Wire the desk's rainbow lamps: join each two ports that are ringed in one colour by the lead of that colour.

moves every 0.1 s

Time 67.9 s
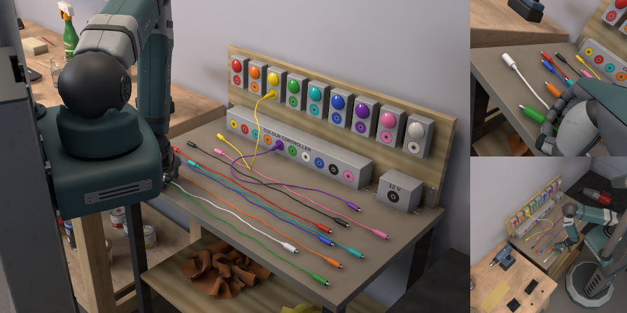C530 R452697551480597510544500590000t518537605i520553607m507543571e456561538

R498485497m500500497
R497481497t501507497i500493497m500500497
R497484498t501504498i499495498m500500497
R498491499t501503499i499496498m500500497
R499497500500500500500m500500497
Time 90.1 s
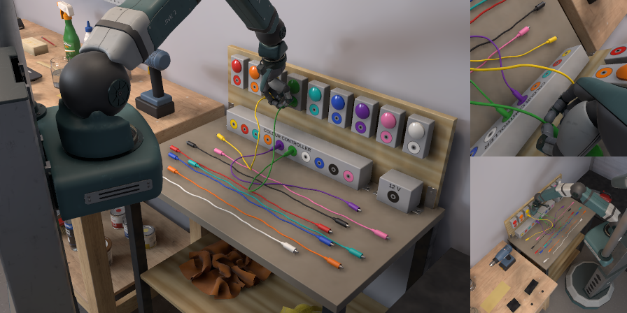C530 R536657589557579480451553569000t516537606i519553609m507545563e484548522

Rt501494502i499509499m500497508
Rt501493502i499509499m499499509
Rt500495500
Rt500499499i500502500
Rt500500499
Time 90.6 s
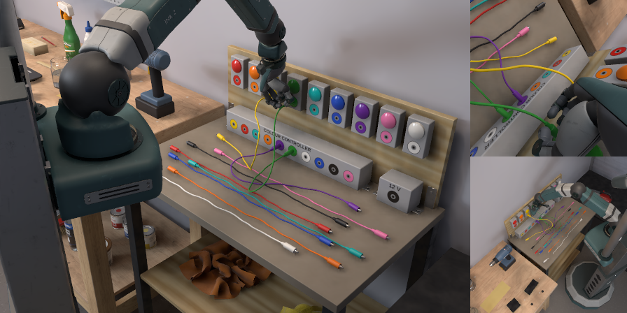C530 R535657589557579480451553569008t518531607i518563607m506543573e483547522

Rm500500501
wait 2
R493489499
R485478498
R472468494502502501500
R462469489503506502500
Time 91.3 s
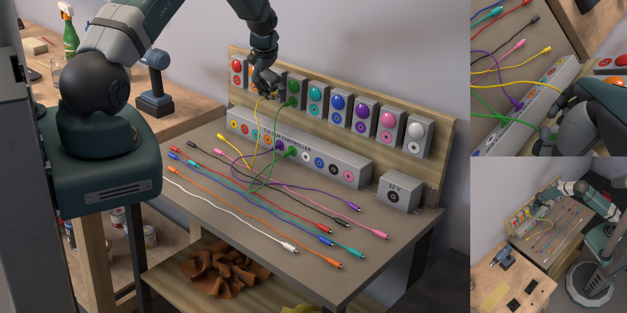C530 R527648587556580480452551571007t518531606i518564608m506543574e480540519

R453486489507515504500
R448507492511522506500
R447520494514526508500
R446522494514526509500
R445522493514526511500
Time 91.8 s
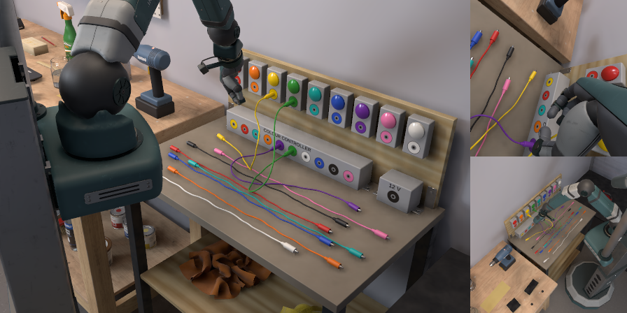C530 R501653583537591480480529594007t518531606i518564608m506543574e469529516

R445522493515525512500
R445522493515525514500
R445522493515524516500
R445522492515523517500
R445523491515522519500
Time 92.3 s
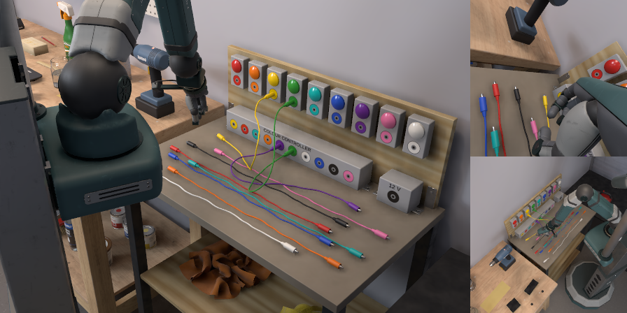C530 R472665579505600496518503598007t518531606i518564608m506543574e460529519

R446523492514522521500
R446524492514521522500
R446524492513520524500
R447525491512518525500
R453529494510515523500
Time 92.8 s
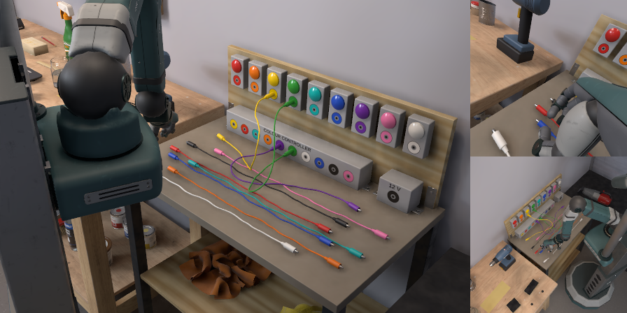C530 R444677576469592522551497586007t518531606i518564608m506543574e450541530

R462534496508511519500
R476535500504506511500
R488530502502502505500
R496518502
R499507500
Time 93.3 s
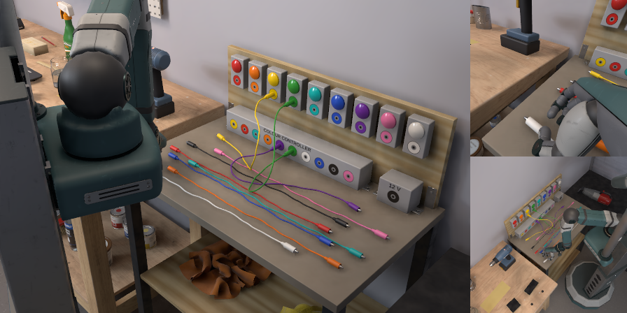C530 R435691576458586530558500582007t518531606i518564608m506543574e443559538

hold
hold
R500506500
R500513499
R500516499
R501515499
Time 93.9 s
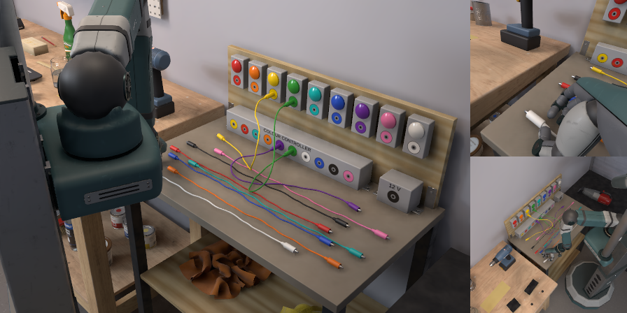C530 R435695576458586530558500582007t518531606i518564608m506543574e443564540

R501510499
hold
hold
Rt499505501i500496501
hold
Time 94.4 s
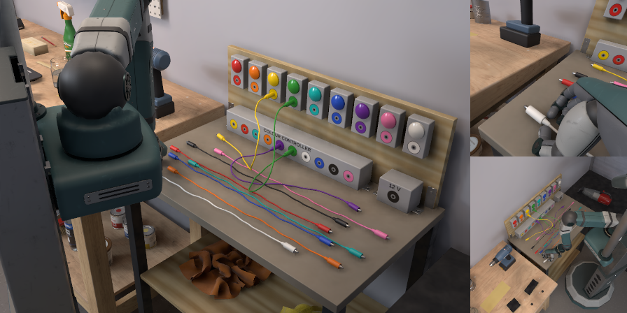C530 R435697576458586530558500582004t518533606i518562608m506543574e443566540

Ri500495500
Ri500495500
Ri500495500
Rt500502500i501495500
Rt500497500i501495500
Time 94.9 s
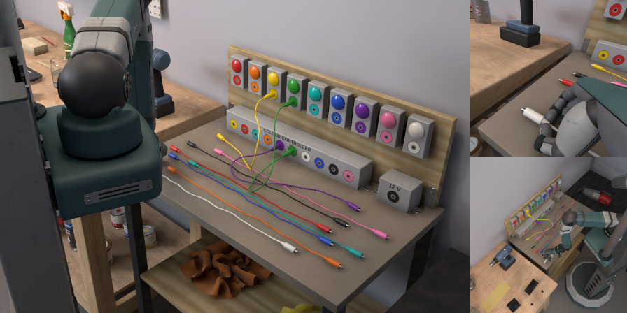C530 R435697576458586530558500582000t518536607i519555608m506543574e443566540

Rt499499499i500499499
Rt499503498i500497498m500500499
Rt500508496i501495496m500500497
R499500499t501510496i502493496
R499493499499499500500t501509496i502492496m500500497
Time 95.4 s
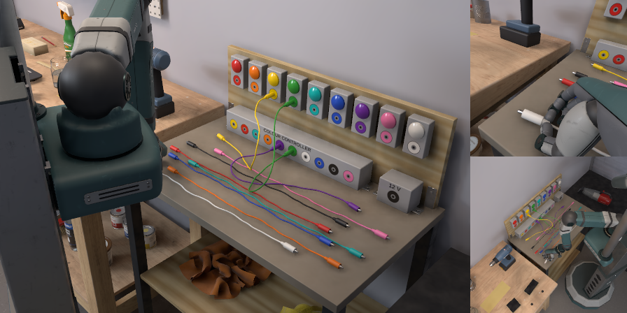C530 R435697576458586530558500582000t518537605i520554607m506543572e443566540

R498485498t501507497i501493496m500500497
R497480497t500504498i499495498m500500497
R497481497t500503499i498496499m500500497
R498488499m500500497
Rt501504498m500500497
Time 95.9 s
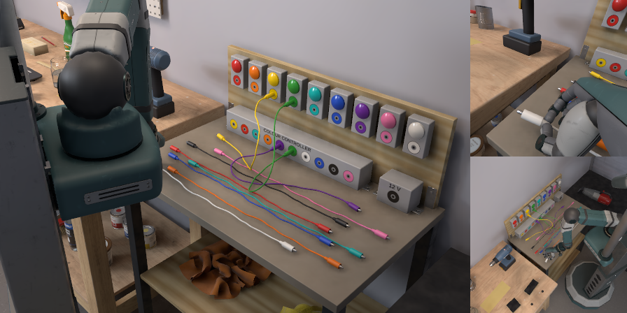C530 R434689575458586529557501582000t517536606i519553608m506544567e443558538

Rt501505498m500500497
hold
R502498501500501500500i501495497m500501498
R510489508499505503500
R519478517497510506500
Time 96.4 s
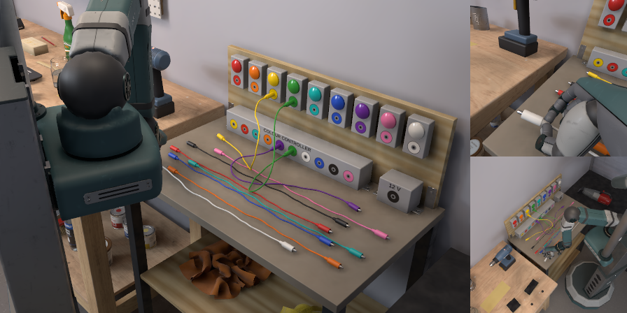C530 R437687577457585530561503579000t517537606i519553608m506545563e444556537

R527468527495515509500
R533461531494518511500
R538457527493520512500
R540455517493522512500
R540455497494522512500t501507497i501494497
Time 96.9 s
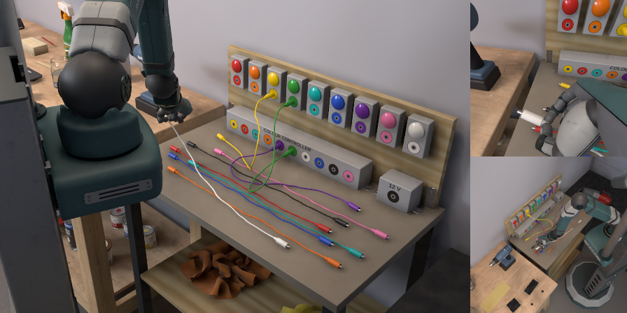C530 R454666589451579537581525553000t517537606i519553608m506545563e452537527

R538456478494522511500t501508496i501493496
R534459464495522510500t501509496i502492495
R532462457495521509500t501510495i502491494
R531466454495521509500i502490494
R533469454495521508500t502510494
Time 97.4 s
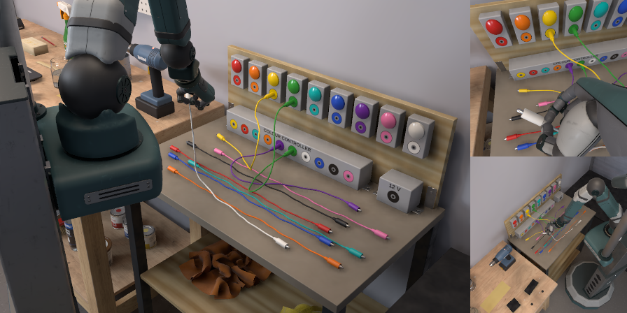C530 R470646571454574548588544517000t516538606i519552608m506545563e458517506

R539477455495523508500
R545488458494524508500m500501499
R550504465494524508500
R554518472495523507500
R554531480495521506500
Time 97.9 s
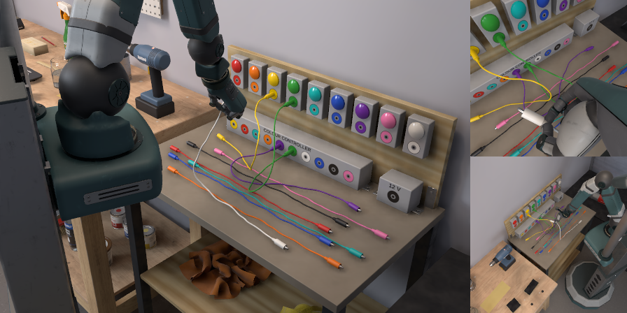C530 R494645554466573559580555477000t517538606i519552608m506546562e465512495

R553539486496518505500
R552543488497517505500
R551544489498516504500
R550544490498516504500
R550544490498516505500
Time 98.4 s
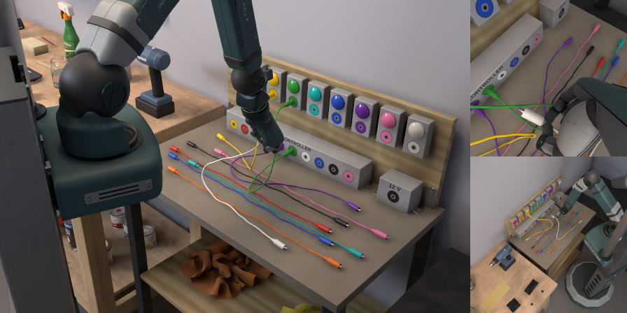C530 R519666550478574563564560453000t517538606i519552608m506546562e485527504

R550544490498517505500
R548543493498516505500
R538538505499513504500
R526531519500509503500
R511521530501505502500
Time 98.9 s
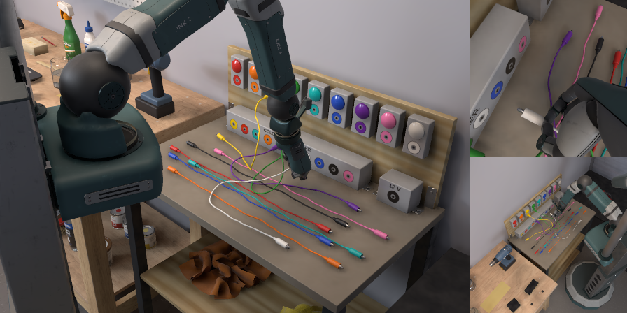C530 R538685554486574566547563439000t517538606i519552608m506546562e500548508

R502513533
R502511529501500500500
R505511522t502509495i502492495
R504508512t502508496i502493496
R501503505t502505498i501495498
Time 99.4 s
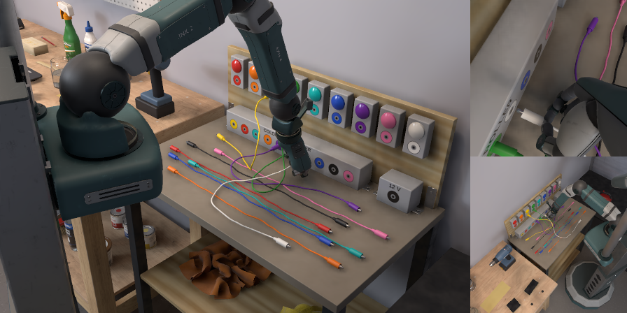C530 R539690565486573567546565439000t517537606i521552608m506546562e499558514

hold
hold
R500500500500500500500
hold
hold
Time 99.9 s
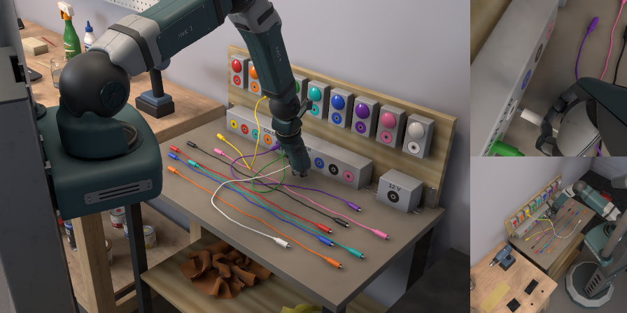C530 R539690565486573567546565439000t517537607i519553608m506546562e499558515

R501499500498498501500
R502499500496496503500
R502499501495495503500
R501499501496495503500
R500500500497497502500
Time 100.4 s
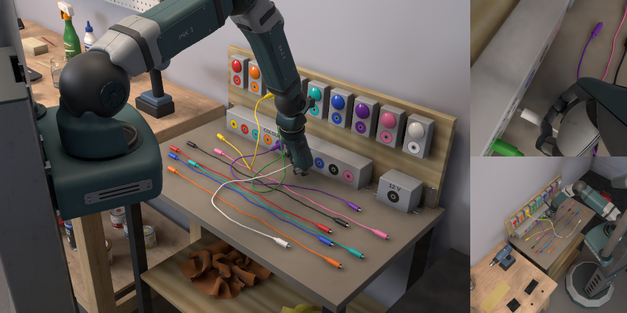C530 R539690565478576561548563439000t517537607i519553608m506546562e499559515

R500500500
hold
hold
hold
R501499500500499499500
R501500500501498499500
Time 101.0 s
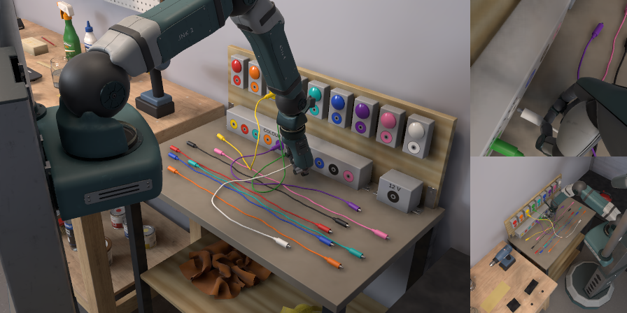C530 R539690565478577560548562439000t517537607i519553608m506546562e499559515

R502500501
R502500502
R503500503
R504500504
hold
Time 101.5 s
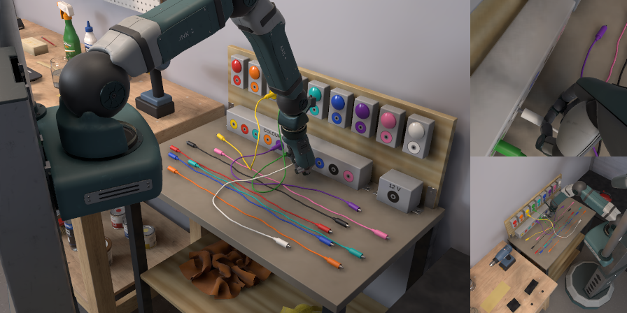C530 R541690566477576560549562439000t517537607i519553608m506546562e500560515

Rt501506497i501494497
Rt501507496i501493496
Rt502508496
Rt502510495i502491495
R502500502t502511494i502490494
R503500503
